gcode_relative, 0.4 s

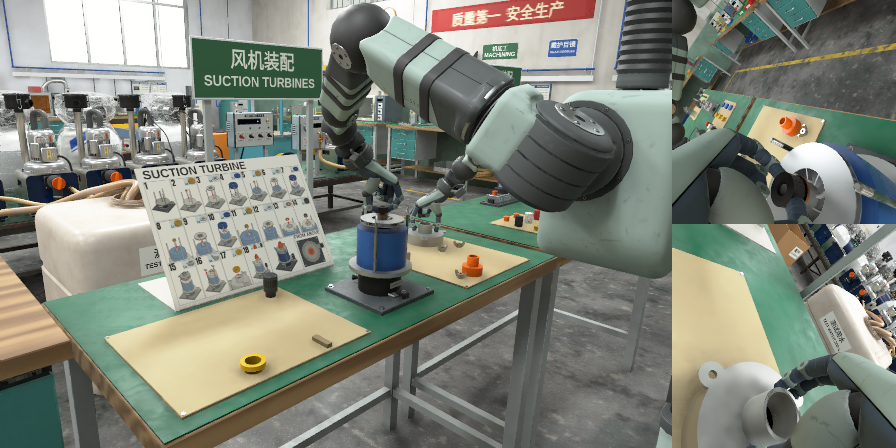R 657 -367 43, 0 0 -100, 87 48 0, 49, tips 13 8 105, 20 70 105, 5 70 105, -8 33 55. L 499 7 174, 0 0 -100, 35 94 0, 10, tips 15 -24 91, 14 -55 92, 6 -37 54, -9 -35 48. Base. Camera -164 769 416, 70 -67 -26, -69 -73 1

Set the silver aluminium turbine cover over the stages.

T1 G91 G1 X0.1 Y-0.5 Z-0.2 A0.0 B0.0 C0.0 S49.9
T2 G91 G1 X-1.1 Y-0.3 Z-0.1 A-0.1 B0.2 C-46.8 S0.0
